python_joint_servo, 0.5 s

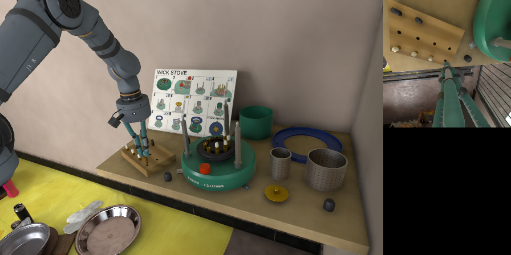R joints -15 9 49 93 -11 44 -45, 620 90 94, 0 1 -100, 64 -77 0, 10. Torso joints 812. Base. Camera 119 -401 523, 77 45 -46, 45 -89 -11
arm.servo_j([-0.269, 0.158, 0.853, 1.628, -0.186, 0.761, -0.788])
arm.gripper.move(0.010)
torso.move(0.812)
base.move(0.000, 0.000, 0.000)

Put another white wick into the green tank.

arm.servo_j([-0.131, 0.210, 0.728, 1.662, -0.213, 0.897, -0.889])
arm.gripper.move(0.000)
